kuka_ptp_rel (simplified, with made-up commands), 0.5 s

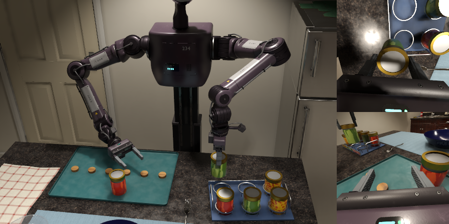R joints 34 70 -99 101 34 23 -125, 432 -185 90, 63 75 -21, 77 -64 -1, 84. L joints 110 40 -127 106 -63 8 -117, 464 201 167, 0 0 -100, 100 0 0, 69. Torso joints 919. Base. Camera 1720 225 1101, -85 -16 -49, -16 99 -4

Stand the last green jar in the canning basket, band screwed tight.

R: PTP_REL {A1 1.19, A2 -0.93, A3 4.02, A4 -15.91, A5 0.10, A6 12.04, A7 10.47}
R: GRIP(77.6)
L: PTP_REL {A1 -0.94, A2 11.97, A3 -0.29, A4 -8.15, A5 -3.42, A6 0.19, A7 -19.17}
L: GRIP(56.0)
